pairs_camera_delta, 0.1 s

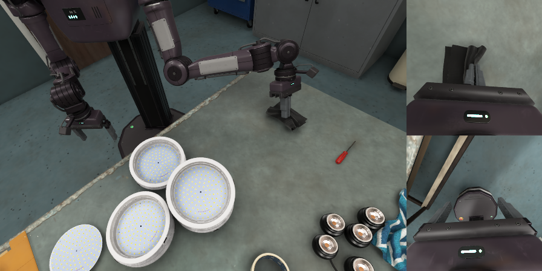R -387 4 835, 9 60 79, -99 2 10, 110. L 287 -76 784, 15 90 42, -78 37 -51, 2. Camera 1402, -9 -60 -79

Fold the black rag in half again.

R: position x=+0 y=+0 z=+0 rotation rx=-0.1 ry=+0.1 rz=+0.0 | L: position x=+2 y=-3 z=+0 rotation rx=-0.9 ry=-0.9 rz=+0.3 grip=+3
